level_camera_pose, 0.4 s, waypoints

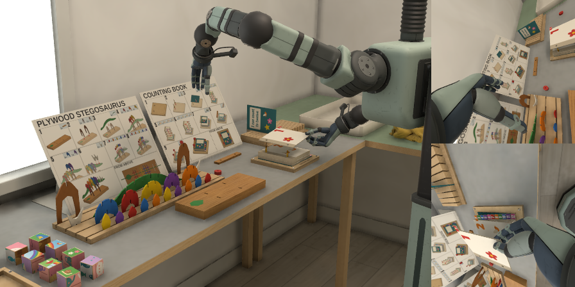R 337 593 2019, -99 -3 14, -1 99 11, 0, tips 13 34 104, 20 44 105, 6 44 105, -8 36 47. L -37 368 1777, 0 100 -1, 22 -1 -98, 81, tips 13 10 103, 18 -89 104, 3 -89 105, -11 -90 102. Base. Camera 694, 0 30 96, 100 0 0
R584648755401497514499599511000t500500500i500500500m500500500r500500500 L491592694500600499522499402081t500500500i500500500m500500500r500500500 B500500500

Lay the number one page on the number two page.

R584653755401496514498599512000t503516494i498493497m499493496r500499501 L491592694500600501521501402081 B500500501
